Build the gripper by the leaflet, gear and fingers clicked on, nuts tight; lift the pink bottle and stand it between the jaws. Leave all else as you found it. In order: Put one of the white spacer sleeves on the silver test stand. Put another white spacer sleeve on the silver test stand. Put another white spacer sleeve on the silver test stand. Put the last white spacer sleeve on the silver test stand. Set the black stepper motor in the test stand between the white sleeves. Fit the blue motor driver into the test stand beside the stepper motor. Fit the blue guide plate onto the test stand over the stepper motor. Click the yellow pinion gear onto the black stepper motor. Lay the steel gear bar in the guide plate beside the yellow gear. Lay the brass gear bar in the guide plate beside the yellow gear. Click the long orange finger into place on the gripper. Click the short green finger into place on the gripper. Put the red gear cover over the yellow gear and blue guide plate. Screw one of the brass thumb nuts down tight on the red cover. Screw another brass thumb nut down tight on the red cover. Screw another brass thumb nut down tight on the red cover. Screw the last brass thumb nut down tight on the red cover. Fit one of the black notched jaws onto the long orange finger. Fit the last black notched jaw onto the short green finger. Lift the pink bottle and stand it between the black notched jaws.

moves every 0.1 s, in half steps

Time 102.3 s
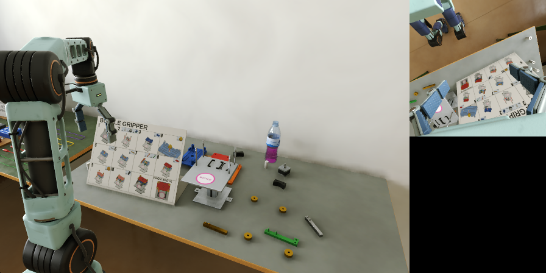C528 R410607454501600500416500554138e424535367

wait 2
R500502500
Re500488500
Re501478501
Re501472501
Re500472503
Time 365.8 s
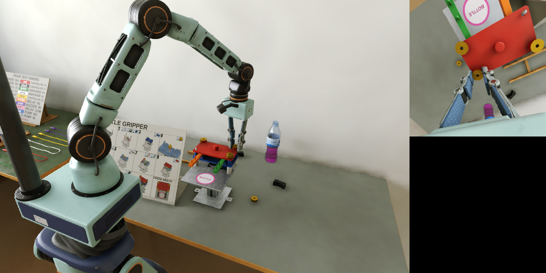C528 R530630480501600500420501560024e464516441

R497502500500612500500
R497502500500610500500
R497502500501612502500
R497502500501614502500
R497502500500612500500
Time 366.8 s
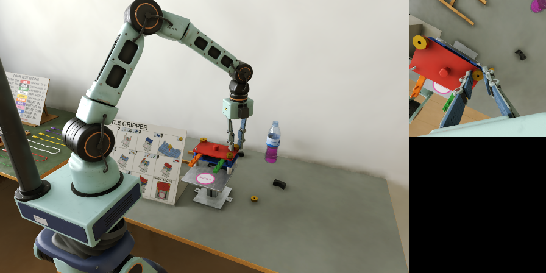C528 R530630480501600500592499540025e457517454

hold
hold
hold
hold
R502500499500526500500
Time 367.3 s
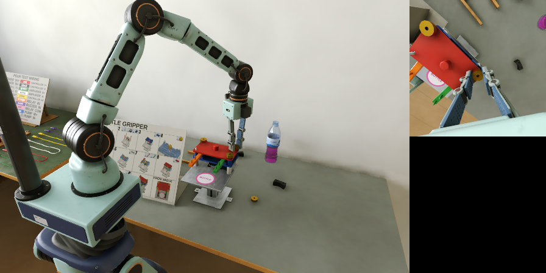C528 R530630480501600500580499560024e458517452

R502500499500552500500
R500500500500560500500
R500500500500558500500
R500500500500552500500
R500500500500544500500
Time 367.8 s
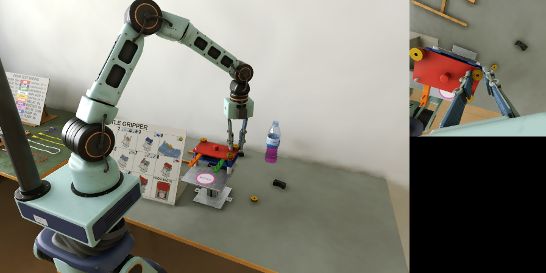C528 R530630480500600500599500516026e457517455

R501500502500526500500
hold
hold
R501500502499500498511
hold
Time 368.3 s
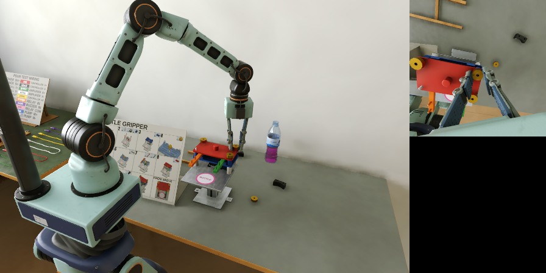C528 R530630480501600499600499505027e456518456

hold
hold
hold
hold
R499484498500498500500
R502466496500492500500
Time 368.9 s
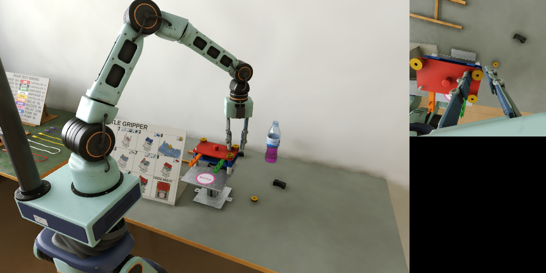C528 R530629480501600499600499505037e456517456

R521454488502468499500
R542456472501442502509
R558478461501424502500
R562508460502416499500
R554536466502414499500
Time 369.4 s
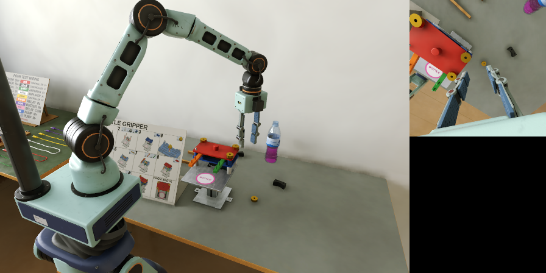C528 R541621472501600500583499556046e462518449

R540550474500412500500
R526562481499412498500
R519564489500412497500
R513568491502412499500
R510568493502412499500
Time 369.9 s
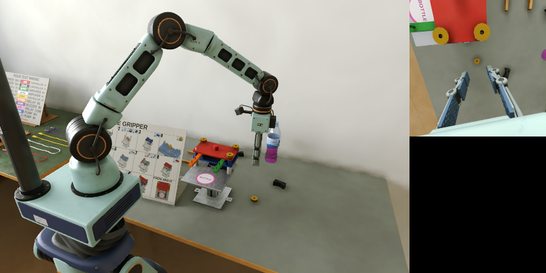C528 R548636468500600500523499597046e475525446

R505570496502412499500
R503572498500410497500
R503576498500412497500
R502580499500414500500
R500582500500420500500
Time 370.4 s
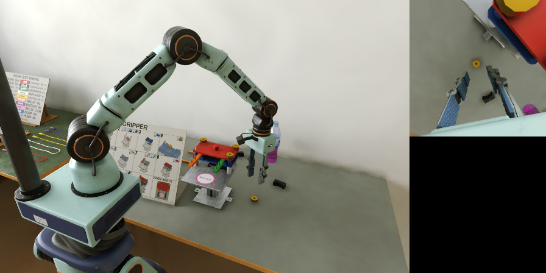C528 R550658467499600500437499578046e485534442

R500582500500430497500
R500566500500456497500
R500544500502484499500
R501522502
hold
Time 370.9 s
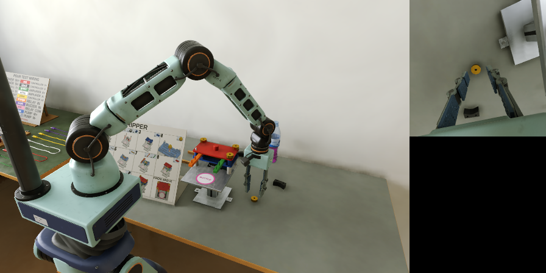C528 R550673467500600501414499552046e492542441

hold
hold
hold
hold
R500516497500498500500
R503534493e515522494
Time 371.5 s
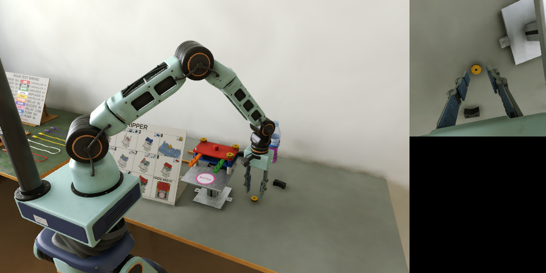C528 R550675467500600501414500551046e492543441

R504540495e516526496
R500532497e513520501
R498518501e507510503
R500506500
hold
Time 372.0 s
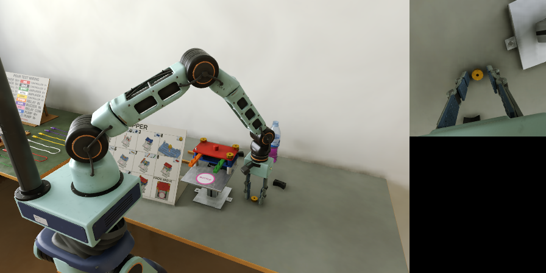C528 R550682466500600501414499551046e495547441

R500498500500500500469
hold
hold
hold
hold
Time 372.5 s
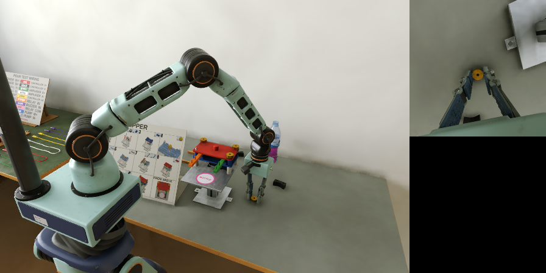C528 R550681466500600501414499551026e495547441

hold
hold
hold
R500480500500498500500
R500456500500494500500
R500424500500482500500
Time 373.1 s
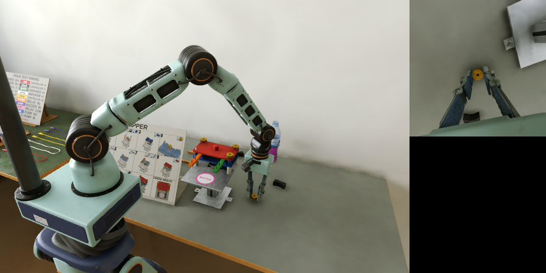C528 R550677466500600501413500549026e493544440

R500402500500468500500
R502386499500458500500
R499380498500450500500
R494378499498444501500
R488378501498440501500
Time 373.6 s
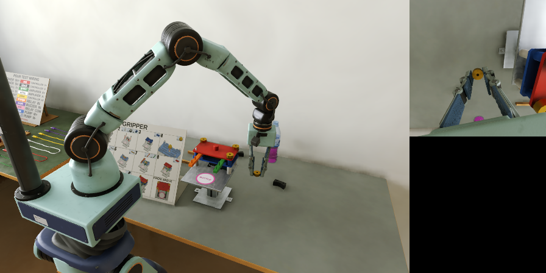C528 R550647466501600501401500511026e483529432

R474380504501436502500
R453388510501434502500
R427410515500434500500
R406434521498434501500
R389464524498436501500
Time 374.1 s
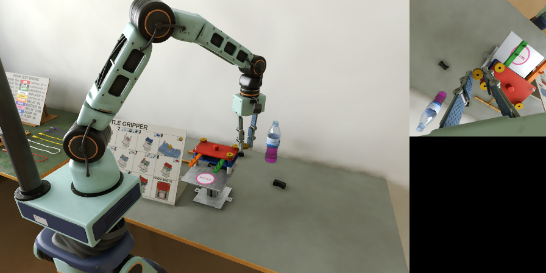C528 R534620469501600500412501452026e466514426

R382488524500438503500
R379504523500442503500
R380510525500446503500
R384512524500452503500
R398512522501462502500
